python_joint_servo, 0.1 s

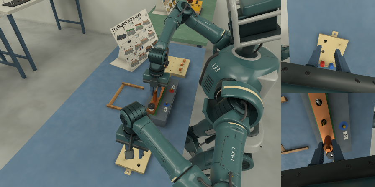R joints 118 0 -107 97 -62 72 -2, 352 76 124, -1 0 -100, -100 0 1, 22. L joints 113 90 -102 122 -85 100 -58, 329 402 121, 0 1 -100, 100 1 0, 35. Torso joints 348. Base. Camera 184 723 736, 26 -69 -68, -94 -35 -1
right.servo_j([2.065, 0.005, -1.863, 1.692, -1.083, 1.260, -0.038])
right.gripper.move(0.022)
left.servo_j([1.971, 1.574, -1.774, 2.123, -1.475, 1.747, -1.008])
left.gripper.move(0.035)
torso.move(0.348)
base.move(0.000, 0.000, 0.000)

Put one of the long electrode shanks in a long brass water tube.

right.servo_j([2.049, 0.001, -1.879, 1.699, -1.103, 1.240, -0.030])
right.gripper.move(0.000)
